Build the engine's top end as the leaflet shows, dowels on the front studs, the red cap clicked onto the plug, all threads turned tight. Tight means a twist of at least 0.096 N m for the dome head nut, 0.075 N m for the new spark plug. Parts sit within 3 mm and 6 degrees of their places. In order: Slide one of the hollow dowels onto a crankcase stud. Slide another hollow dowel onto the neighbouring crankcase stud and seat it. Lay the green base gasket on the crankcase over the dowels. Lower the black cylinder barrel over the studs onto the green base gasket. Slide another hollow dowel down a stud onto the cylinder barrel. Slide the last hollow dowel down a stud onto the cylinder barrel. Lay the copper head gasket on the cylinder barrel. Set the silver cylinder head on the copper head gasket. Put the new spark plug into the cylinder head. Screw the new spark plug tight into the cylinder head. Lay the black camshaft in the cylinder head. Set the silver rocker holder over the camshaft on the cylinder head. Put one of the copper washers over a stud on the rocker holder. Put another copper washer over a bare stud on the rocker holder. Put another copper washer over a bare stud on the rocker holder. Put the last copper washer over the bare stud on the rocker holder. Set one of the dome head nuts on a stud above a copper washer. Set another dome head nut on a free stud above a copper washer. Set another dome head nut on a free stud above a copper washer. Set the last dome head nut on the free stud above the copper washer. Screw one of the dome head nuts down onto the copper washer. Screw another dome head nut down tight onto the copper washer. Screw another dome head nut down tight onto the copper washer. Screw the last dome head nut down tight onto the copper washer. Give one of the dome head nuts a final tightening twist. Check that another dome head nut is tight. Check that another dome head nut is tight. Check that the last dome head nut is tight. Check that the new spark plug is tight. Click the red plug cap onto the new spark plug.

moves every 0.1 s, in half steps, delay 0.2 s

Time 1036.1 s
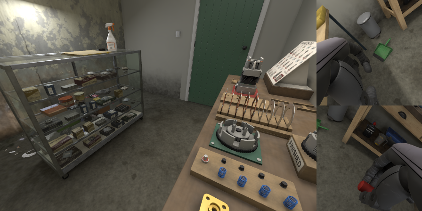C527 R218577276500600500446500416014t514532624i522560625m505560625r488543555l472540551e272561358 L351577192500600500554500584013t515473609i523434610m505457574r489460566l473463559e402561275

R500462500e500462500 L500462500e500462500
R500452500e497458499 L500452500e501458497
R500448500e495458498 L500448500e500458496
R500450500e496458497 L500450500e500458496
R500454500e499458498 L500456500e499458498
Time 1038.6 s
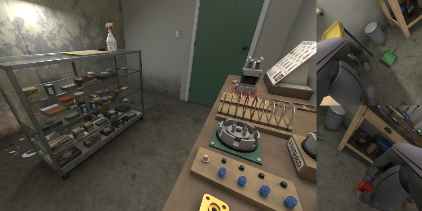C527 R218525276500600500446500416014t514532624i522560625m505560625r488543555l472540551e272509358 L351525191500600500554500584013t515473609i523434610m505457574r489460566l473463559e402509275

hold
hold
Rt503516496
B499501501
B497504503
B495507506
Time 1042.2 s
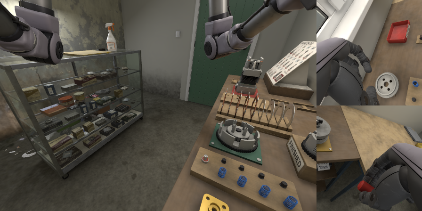C527 R441524268500600500527500404014t515531624i522560625m505560625r488543555l472540551e420509365 L593524310500600500473500596013t515473609i523434610m505457574r489460566l473463559e567508409

B455560554
B456558552
B458557551
B459556550
B460555550
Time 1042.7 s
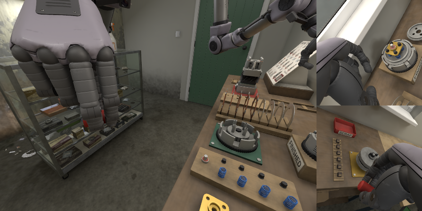C527 R486524291500600500544500410014t515531624i522560625m505560625r488543555l472540551e445509380 L627524360500600500456500590013t515473609i523434610m505457574r489460566l473463559e582508448

B461553548
B462552546
B464549544
B465548544
B467546541
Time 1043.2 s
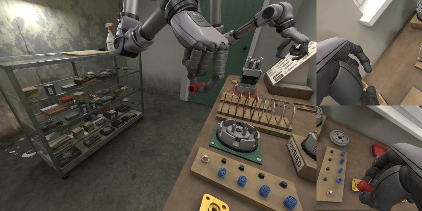C527 R529524325500600500561500421014t515531624i522560625m505560625r488543555l472540551e473509407 L654524421500600500439500579013t515473609i523434610m505457574r489460566l473463559e593508502

B468544539
B470541536
B473538534
B474536532
B476533530
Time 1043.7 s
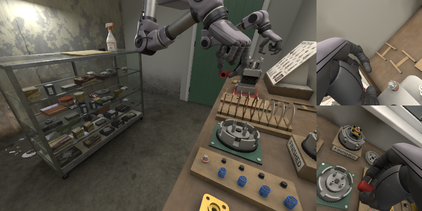C527 R554524353500600500571500430014t515531624i522560625m505560625r488543555l472540551e486509424 L665524466500600500429500570013t515473609i523434610m505457574r489460566l473463559e594508533

B479530527
B482527524
B483525521
B485521518
B487518516
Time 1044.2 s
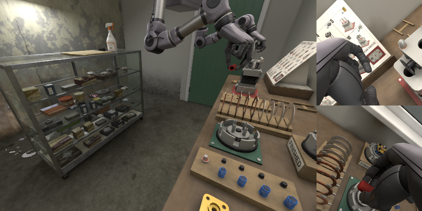C527 R573524380500600500579500439014t515531624i522560625m505560625r488543555l472540551e497509443 L669524504500600500421500561013t515473609i523434610m505457574r489460566l473463559e590508565

B490514513
B492511510
B495508507
B497505505
hold
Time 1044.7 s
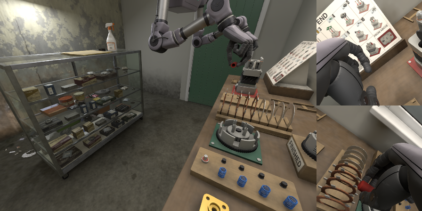C527 R579524392500600500582500443014t515531624i522560625m505560625r488543555l472540551e501509450 L669524521500600500418500557013t515473609i523434610m505457574r489460566l473463559e588509576

hold
R503500501502500499500
R508500507505500497500
R514500513509498495500
R519498517512498493500
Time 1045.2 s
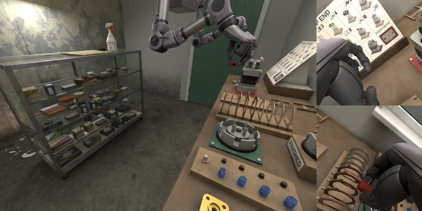C527 R580524393500600501582500443014t515531624i522560625m505560625r488543555l472540551e501509451 L669524523500600500418500557013t515473609i523434610m505457574r489460566l473463559e588509577

R524498523516496491500
R531500526519496489500
R536500532525496488500
R542500538527496487500
R550500545531494483500
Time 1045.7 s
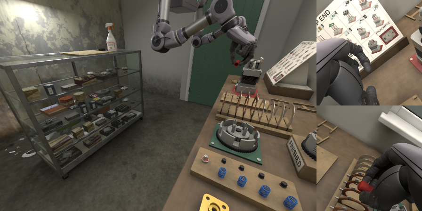C527 R587524399507599514584502445014t515531624i522560625m505560625r488543555l472540551e504509450 L670524523500600500418500557013t515473609i523434610m505457574r489460566l473463559e588509577

R555500550535492481500
R559500552538492479500
R562500555540494478500
R564502558541494479500
R564502558541492479500
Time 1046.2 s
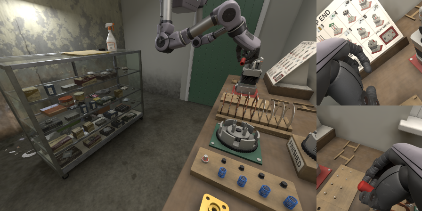C527 R603524414521586546588504452014t515531624i522560625m505560625r488543555l472540551e511509451 L670524523500600500418500557013t515473609i523434610m505457574r489460566l473463559e588509577

R564502558540492478500
R563504556540494478500
R564504558540494478500
R564504558540494478500
R563504556538494479500
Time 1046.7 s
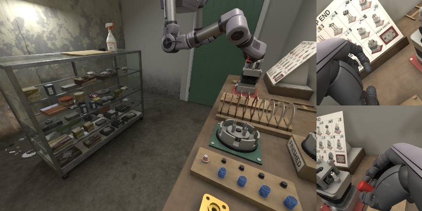C527 R620523431531557576592503460014t515531624i522560625m505560625r488543555l472540551e521510455 L669524523500600500418500557013t515473609i523434610m505457574r489460566l473463559e588509577

R561506556538494481500
R554506548534494483500
R547504543530496484500
R541504537524496486500
R535504533521496488500
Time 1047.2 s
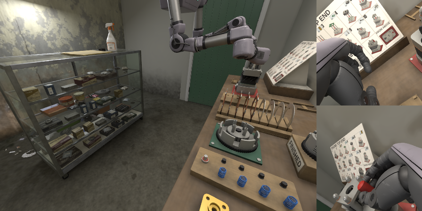C527 R635523445533525591594500466014t515531624i522560625m505560625r488543555l472540551e531509458 L670524523500600500418500557013t515473609i523434610m505457574r489460566l473463559e588509577

R528502526517498490500
R522502520513498495500
R517502514510498497500
R510502510505500497500
hold
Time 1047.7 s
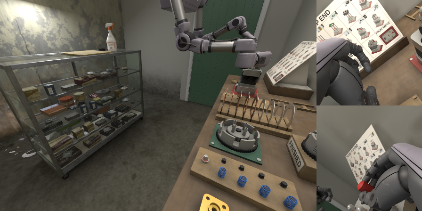C527 R644523454531503595595496469014t515531624i522560625m505560625r488543555l472540551e539506459 L669524523500600500418500557013t515473609i523434610m505457574r489460566l473463559e588509577

hold
R500500500500500500500
hold
hold
R500506500
R500512500
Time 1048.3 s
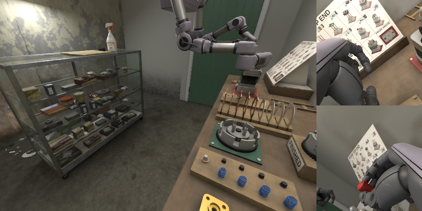C527 R645523455531500595595496469014t515531624i522560625m505560625r488543555l472540551e540506459 L670524523500600500418500557013t515473609i523434610m505457574r489460566l473463559e588509577

R500516500
R502514499
R502512499
R500512500
R498512501
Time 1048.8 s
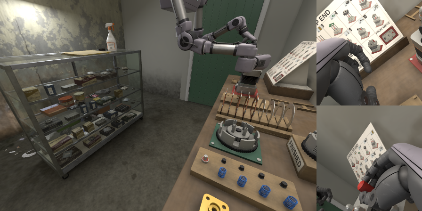C527 R646527455531500595595496469014t515531624i522560625m505560625r488543555l472540551e541506458 L670524523500600500418500557013t515473609i523434610m505457574r489460566l473463559e588509577

R500512500
R500516500
R500518500
R500514500
R500510500
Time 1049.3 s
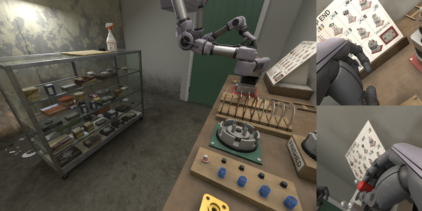C527 R646531455531500595595496469014t515531624i522560625m505560625r488543555l472540551e542505456 L670524523500600500418500557013t515473609i523434610m505457574r489460566l473463559e588509577

R500506500
hold
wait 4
R499500503
hold
hold
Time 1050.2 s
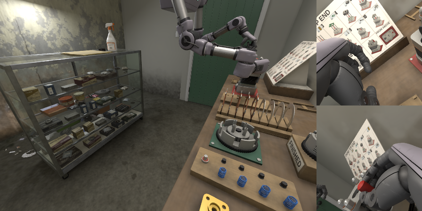C527 R646532455531500595595496469014t515531624i522560625m505560625r488543555l472540551e543505456 L670524523500600500418500557013t515473609i523434610m505457574r489460566l473463559e588509577

hold
Rt503526490i499486495m500487494r500500501l500500501
Rt505539481i498479491m500481490
R500502500t506542479i498478491m500480489
R500506500t506542478i498478490m500480489
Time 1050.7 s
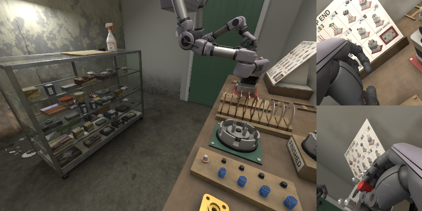C527 R646532456531500595595496469013t515532624i522560625m505560625r488543555l472540551e542505456 L670524523500600500418500557013t515473609i523434610m505457574r489460566l473463559e588509577

R500508500l500500499
R498510501
R498514501
R497518499
R496520500
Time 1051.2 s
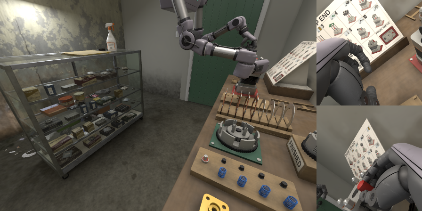C527 R646532456531500595595496469012t515533624i522560625m505559625r488543556l472540551e543505456 L670524523500600500418500557013t515473609i523434610m505457574r489460566l473463559e588508577

R497520502499500503500
R497522502
R497524502
hold
hold
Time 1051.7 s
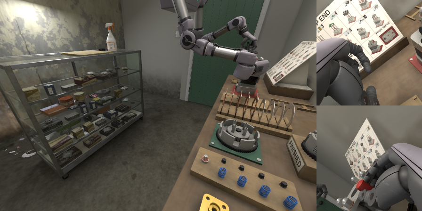C527 R646533455531499595595495469012t517532624i522560625m505559625r488543556l472540551e544504455 L670524523500600500418500557013t515473609i523434610m505457574r489460566l473463559e588508577

Rt503542477
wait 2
R497514502
R497508502
R497502502
R498500501
R498500501
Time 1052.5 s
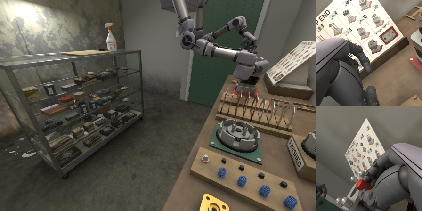C527 R646533455531499595595495469012t518533624i522560625m505559625r488543556l472540551e543504455 L670524523500600500418500557013t515473609i523434610m505457574r489460566l473463559e588509577

R498500501
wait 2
Rt504535482i498481492m500483491r500500499l500501500
Rt504528488i499485495m500487494
Rt503520493i499489497m500491496r500501499l500501499
R500498500t502514495i499492497m500493497
R500494500t501511497i499493498m500494498
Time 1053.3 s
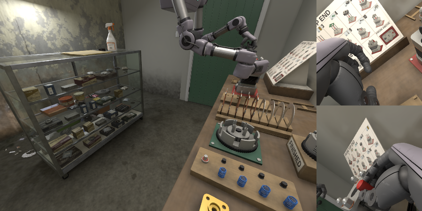C527 R645533455531500595595496469013t517533624i522560626m505560625r488543555l472541550e543505456 L670524523500600500418500557013t515473609i523434610m505457574r489460566l473463559e588509577

R499492503t501509498i499495498m500495498l500500501
R501490502t501508498m500496498r500499501l500499501
R501490502t502506498i500496498r500499502l500499502
Rt502505499i500496499m500496499r500498502l500499502
Rm500497499r500499503l500499502
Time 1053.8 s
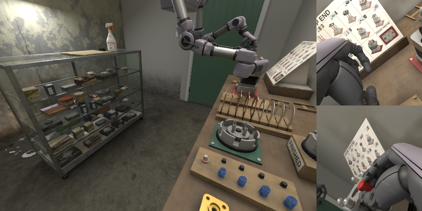C527 R645532455531501595595497469014t515532624i522561626m505561625r488543556l472540551e542505456 L670524523500600500418500557013t515473609i523434610m505457574r489460566l473463559e588509577

Rt501505499l500499502
Rt501504499r500499503l500499502
Rt501503499i500497499m500498499r500499501
Rt501501500i500499500m500499500r500500499l500500499
Rt501500500i500501500m500501500
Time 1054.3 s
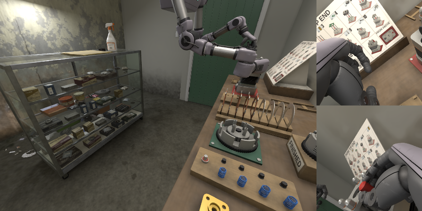C527 R646532456531500595595496469015t516531624i522561626m505561626r488541560l473539554e542505456 L670524523500600500418500557013t515473609i523434610m505457574r489460566l473463559e588509577

hold
Rt500499500i500501500m500501500
Ri500501500m500501500
Rt500496500i500503500m500503500
Rt500494500i501507500m500507500r500499502l500500502
Rt499495500r500499505l500499504
Rr500499505l500499505
Rr500499505l500499504
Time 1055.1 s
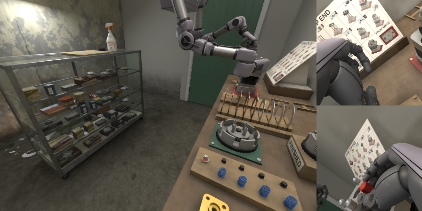C527 R646531456531500595595496469027t516526625i522567626m505567626r488541559l473539554e542505456 L670524523500600500418500557013t515473609i523434610m505457574r489460566l473463559e588509577

Rl500500503
R499498498r500500502l500500502
R499492498
R500484500r500500501
R498468501
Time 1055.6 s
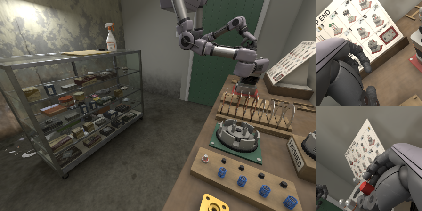C527 R645531455531500595595496469031t515524625i523570626m505570626r489540565l473538559e542505457 L670524523500600500418500557013t515473609i523434610m505457574r489460566l473463559e588509577

R496458497496500500500
R486460487488498502500
R477466479480498504500
R465468469472498507500
R455470463465496508500
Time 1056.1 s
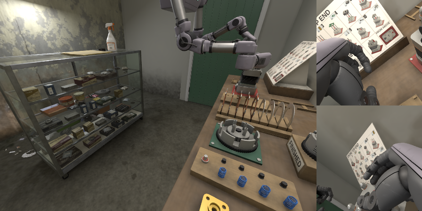C527 R643522454530507595595496470031t515524625i523570626m505570626r489540566l473538559e538507459 L670524523500600500418500557013t515473609i523434610m505457574r489460566l473463559e588509577

R446474457457494510500
R441476451449494510500
R437484448447494511500
R434490447445492512500
R432492448443492513500
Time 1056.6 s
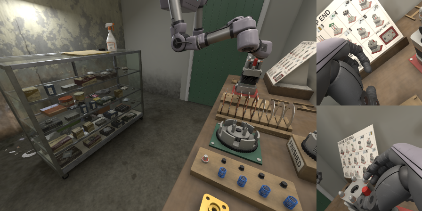C527 R631517443526541588597493475031t515524625i523570626m505570626r489540566l473538559e531508457 L670524523500600500418500557013t515473609i523434610m505457574r489460566l473463559e588508577

R432494448442492514500
R433496450443494513500
R433498450443494513500
R434504452445492512500
R441512455449492512500
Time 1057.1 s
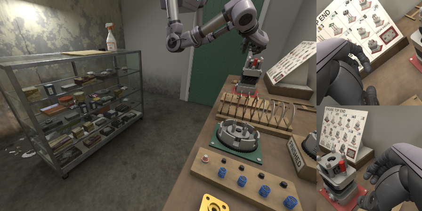C527 R613516428514582555598494483031t515524625i523570626m505570626r489540566l473538559e523509452 L670524523500600500418500557013t515473609i523434610m505457574r489460566l473463559e588508577

R448522460454494512500
R457526467460494511500
R463526475468494509500
R471522482476496506500
R482516487484498504500
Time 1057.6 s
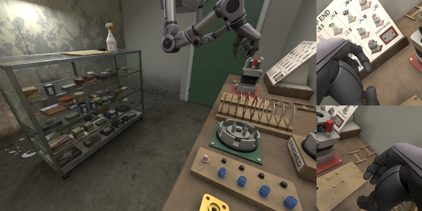C527 R597520415503599514599498490031t515524625i523570626m505570626r489540566l473538559e517510456 L670524523500600500418500557013t515473609i523434610m505457574r489460566l473463559e588509577

R491510491489498501500
R497504495
hold
hold
hold
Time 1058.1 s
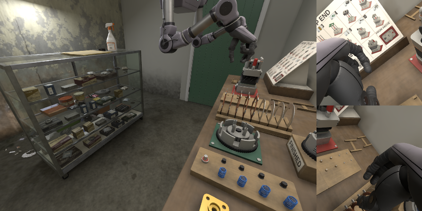C527 R592524411500600500600500492031t515524625i523570626m505570626r489540566l473538559e514511459 L670524523500600500418500557013t515473609i523434610m505457574r489460566l473463559e588509577

hold
hold
hold
hold
hold
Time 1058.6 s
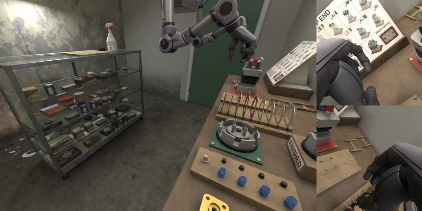C527 R592524411500600500600500492031t515524625i523570626m505570626r489540566l473538559e514511459 L670524523500600500418500557013t515473609i523434610m505457574r489460566l473463559e588509577

hold
hold
hold
hold
hold
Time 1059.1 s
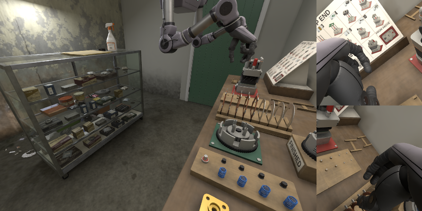C527 R592524411500600500600500492031t515524625i523570626m505570626r489540566l473538559e514511459 L670524523500600500418500557013t515473609i523434610m505457574r489460566l473463559e588509577

done
